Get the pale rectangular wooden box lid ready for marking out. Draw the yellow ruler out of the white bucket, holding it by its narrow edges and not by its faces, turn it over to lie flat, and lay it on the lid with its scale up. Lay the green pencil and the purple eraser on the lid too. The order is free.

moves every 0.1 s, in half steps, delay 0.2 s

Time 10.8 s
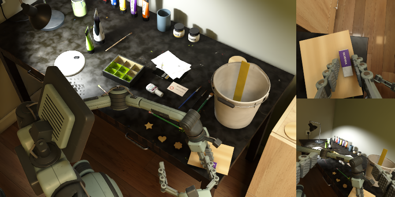C550 R519723382484507598599504516116e501798311 L550807431534593488466500406031e463776487

L483442523502502501500
L467452549501506503500e484490539
L451470568501510503500
L445488581501510503500
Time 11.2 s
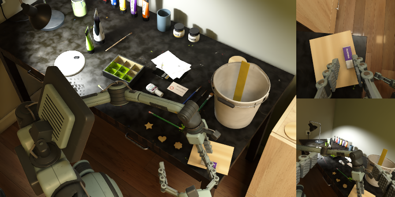C550 R519723382484507598599504516116e501798311 L546796437533593488464500407029e462771491

L443496581501510503500
L442498583500512504500
L440498582500512504500
L440500582501510503500
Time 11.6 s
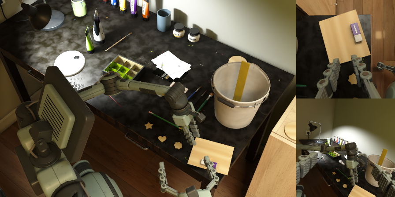C550 R519723382484507598599504516116e501798311 L533794455531594485457500410028e451774508

L442502583501510503500
L443510581502512505500e442518550
L444520580502512505500
L450530570501510503500
